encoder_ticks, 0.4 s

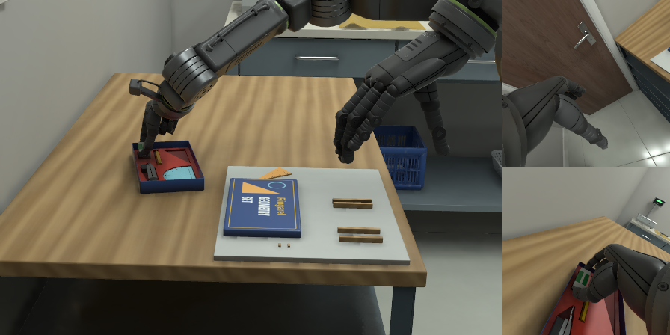R joints 93 23 -123 60 62 -78 140, 683 -299 29, 33 -9 -94, 7 -99 12, 23, tips 13 15 104, 13 64 105, 6 37 56, -8 35 50, -18 35 45. L joints 16 99 2 123 86 -70 36, 437 366 236, 0 0 -100, -100 0 0, 81, tips 13 10 103, 18 -89 104, 3 -90 105, -11 -90 102, -24 -88 86. Torso joints 699. Base. Camera 673 1121 486, -12 -94 -33, -99 12 2
3104,2308,652,2729,2748,1162,3639,23,13,15,104,13,64,105,6,37,56,-8,35,50,-18,35,45,2233,3172,2069,3453,3029,1257,2457,81,13,10,103,18,-89,104,3,-90,105,-11,-90,102,-24,-88,86,699,0,0,2048

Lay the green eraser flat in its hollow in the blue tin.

3096,2304,652,2721,2746,1166,3640,8,14,21,103,13,58,104,6,37,56,-8,35,50,-18,35,45,2233,3171,2069,3453,3029,1257,2457,81,13,10,103,18,-89,104,3,-90,105,-11,-90,102,-24,-88,86,700,0,0,2048
